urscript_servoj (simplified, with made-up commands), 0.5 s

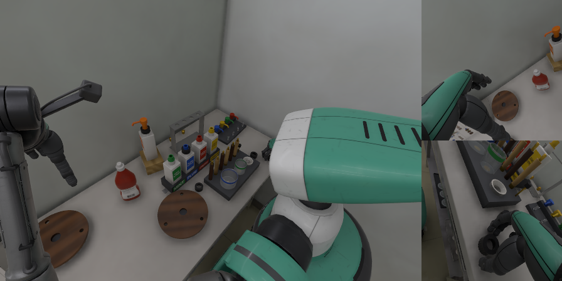R joints 110 128 -119 119 108 -54 -64, 280 -439 15, 0 0 -100, 71 70 0, 52, tips 15 13 124, 24 80 125, 6 80 126, -10 40 66, -21 39 59. L joints 108 58 -40 91 75 -114 23, 481 352 472, 0 -1 -100, -100 0 0, 96, tips 15 12 123, 21 -106 124, 4 -106 125, -13 -107 122, -28 -104 102. Torso joints 209. Base. Camera 97 348 800, 45 -57 -69, -74 -67 7
right: servoj([1.9231, 2.2303, -2.0810, 2.0798, 1.8841, -0.9506, -1.1238])
right: rq_move(116)
right: set_thumb([0.015, 0.013, 0.124])
right: set_index([0.024, 0.080, 0.125])
right: set_middle([0.006, 0.080, 0.126])
right: set_ring([-0.010, 0.040, 0.066])
right: set_little([-0.021, 0.039, 0.059])
left: servoj([1.8825, 1.0207, -0.7045, 1.5906, 1.3089, -1.9894, 0.4074])
left: rq_move(0)
left: set_thumb([0.015, 0.012, 0.123])
left: set_index([0.021, -0.106, 0.124])
left: set_middle([0.004, -0.106, 0.125])
left: set_ring([-0.013, -0.107, 0.122])
left: set_little([-0.028, -0.104, 0.102])
set_torso([0.209])
set_base([0.000, 0.000, 0.0000])

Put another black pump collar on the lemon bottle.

right: servoj([1.9232, 2.2309, -2.0805, 2.0810, 1.8837, -0.9503, -1.1238])
right: rq_move(157)
right: set_thumb([0.015, 0.020, 0.125])
right: set_index([0.024, 0.072, 0.125])
right: set_middle([0.006, 0.070, 0.126])
right: set_ring([-0.010, 0.041, 0.066])
set_base([0.000, 0.000, 0.0001])
